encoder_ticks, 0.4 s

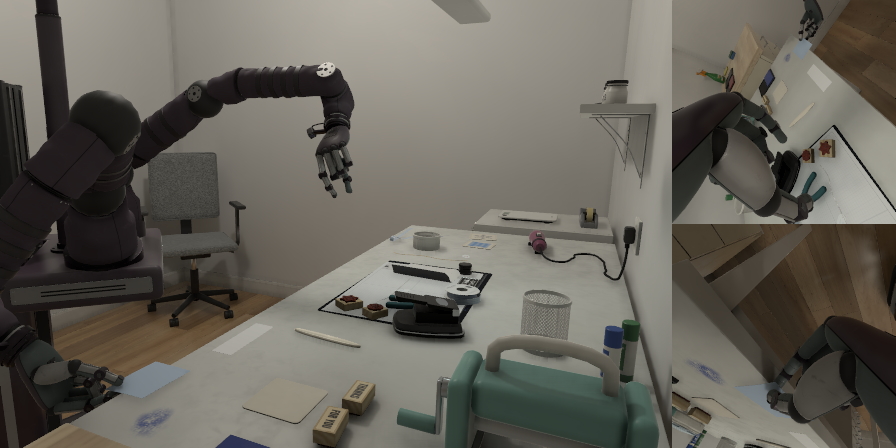R joints 71 44 -52 118 99 90 14, 106 -592 5, 94 -35 0, 0 0 -100, 0, tips 15 33 141, 15 47 142, 7 36 70, -9 34 62, -22 33 56. L joints -39 61 -1 41 25 78 -106, 592 -255 247, 24 -24 -94, 70 71 0, 44, tips 15 0 140, 15 -83 140, 7 -35 80, -9 -32 70, -22 -32 63. Torso joints 448. Camera 192 -1363 398, 32 93 -19, 94 -33 1
2854,2545,1456,3395,3170,3074,2208,0,15,33,141,15,47,142,7,36,70,-9,34,62,-22,33,56,1604,2739,2037,2518,2332,2930,845,44,15,0,140,15,-83,140,7,-35,80,-9,-32,70,-22,-32,63,448

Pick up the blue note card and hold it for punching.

2810,2458,1431,3433,3144,3084,2123,0,16,41,138,16,37,138,7,36,71,-9,34,62,-22,33,55,1604,2739,2037,2518,2332,2931,845,44,15,0,140,15,-84,140,7,-35,81,-9,-32,71,-22,-32,63,448
